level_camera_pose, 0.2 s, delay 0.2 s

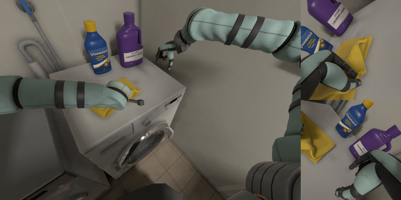R 76 270 442, 0 100 0, -72 0 69, 32, tips 13 9 105, 13 70 106, 5 37 62. L -96 419 343, -2 99 10, 21 10 -97, 1, tips 13 -28 105, 14 -47 106, 5 -37 62. Base. Head -20 38. Camera 1291, 5 76 65, 100 -7 0
R519568360500600500428500569032t500500500i500500500m500500500 L476605336498599510521510403001t500500500i500500500m500500500 B500500500 E500500

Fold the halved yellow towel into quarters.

R519568360500600500428500569033 L476604337502600493521493402000t500492499i501508498
